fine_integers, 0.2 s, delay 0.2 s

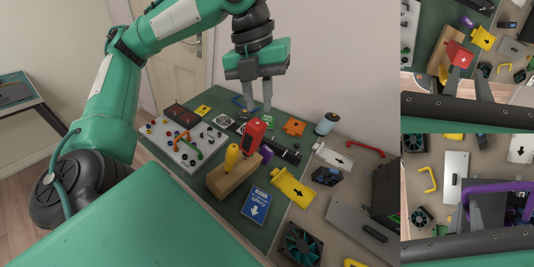R 567 -272 217, -17 25 -95, 97 23 -12, 10. L 410 148 281, 11 -32 -94, 17 -93 33, 26. Base. Camera 114 55 475, 51 48 -71, 68 -73 0
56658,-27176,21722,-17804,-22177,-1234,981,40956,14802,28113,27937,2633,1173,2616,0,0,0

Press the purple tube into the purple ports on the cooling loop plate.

50271,-18955,22147,-15941,-21617,-2817,0,44027,5070,28402,26257,3448,1315,2617,0,-8,-2
